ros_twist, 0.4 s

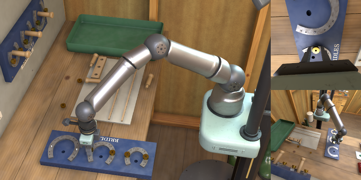R 574 339 54, 0 0 -100, 6 -100 0, 34. Base. Camera 193 1322 1373, 14 -71 -69, -98 -19 0

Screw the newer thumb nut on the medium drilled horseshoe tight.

twist: {linear: {x: 0.000, y: 0.001, z: -0.001}, angular: {x: 0.00, y: 0.00, z: 1.59}}
gripper: {position: 0.034}
cmd_vel: {linear: {x: 0.000, y: 0.000}, angular: {z: 0.000}}
